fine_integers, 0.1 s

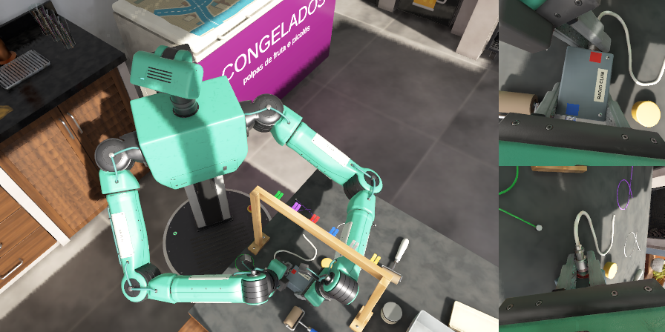R 493 161 831, -37 61 -70, -36 60 71, 17. L 564 195 826, -43 -26 -86, -51 86 0, 60. Base. Camera 939 -44 2047, -58 15 -80, 32 94 -6
49278,16120,83128,7283,-26222,-11039,1713,56412,19525,82579,7001,-25321,1925,5984,0,0,0

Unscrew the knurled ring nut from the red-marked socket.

49127,16102,83025,7989,-28658,-5985,0,56425,19484,82480,7065,-25391,1965,4985,2,-5,3
